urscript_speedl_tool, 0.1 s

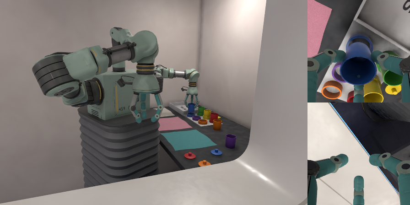R -27 226 701, 0 100 0, 74 0 67, 39, tips 0 -28 146, 24 14 146, -24 14 146. L 295 419 1601, -1 100 0, 20 0 98, 47, tips 0 31 147, 28 -16 147, -27 -16 146. Base. Camera 1396, 0 24 97, 100 -1 0

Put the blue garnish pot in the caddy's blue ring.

speedl(in_tool([0.000, 0.000, 0.000, 0.00, 0.00, 0.00]), a=5) # right
rq_move(184) # right
set_thumb([0.000, 0.000, 0.000]) # right
set_index([0.000, 0.000, 0.000]) # right
set_middle([0.000, 0.000, 0.000]) # right
speedl(in_tool([0.001, 0.001, 0.012, 0.00, 0.00, 0.00]), a=5) # left
rq_move(197) # left
set_thumb([0.000, 0.000, 0.000]) # left
set_index([0.000, 0.000, 0.000]) # left
set_middle([0.000, 0.000, 0.000]) # left
set_base([0.000, 0.000, 0.00])
